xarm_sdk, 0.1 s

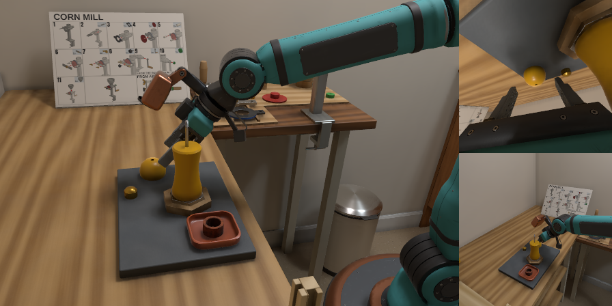R 714 -78 79, 64 -8 -77, 12 99 0, 76. Camera 697 670 454, -13 -88 -45, -99 13 4
arm.set_servo_cartesian([714.0, -78.0, 78.7, -179.8, 40.1, 173.0])
arm.set_gripper_position(587)

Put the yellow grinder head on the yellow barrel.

arm.set_servo_cartesian([727.9, -79.8, 62.6, -179.8, 40.1, 173.0])
